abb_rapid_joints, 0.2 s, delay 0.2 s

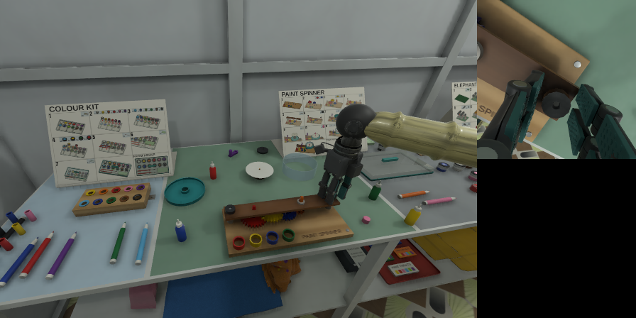R joints 140 77 51 127 -76 -92 -147, 539 -400 877, 0 0 -100, 24 -97 0, 39. Torso joints 435. Base. Camera 137 -20 1304, 82 -18 -54, -21 -98 0
MoveAbsJ [140.1,76.8,51.1,126.5,-75.8,-92.2,-147.5], vmax, fine, tool0;
g_MoveTo 39.4;
Set_torso [435.0];
Set_base [0.0,0.0,0.0];

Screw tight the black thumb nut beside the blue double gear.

MoveAbsJ [140.2,76.9,51.1,126.6,-76.0,-92.1,-148.3], vmax, fine, tool0;
g_MoveTo 20.4;
